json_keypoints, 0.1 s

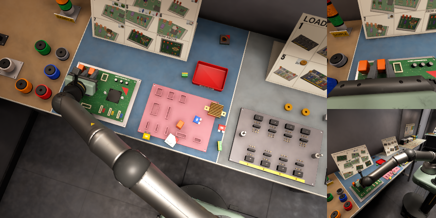R 480 650 40, 80 1 -61, 2 -100 0, 20. Base. Camera 177 256 1048, 23 7 -97, 31 -95 0
{"arm": {"points": [384.9, 648.1, 112.3, 480.0, 669.8, 39.6, 480.8, 629.6, 39.7]}, "base": [0.0, 0.0, 0.000]}

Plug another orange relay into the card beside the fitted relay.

{"arm": {"points": [386.2, 649.1, 99.7, 480.6, 659.8, 25.8, 480.9, 639.8, 26.0]}}
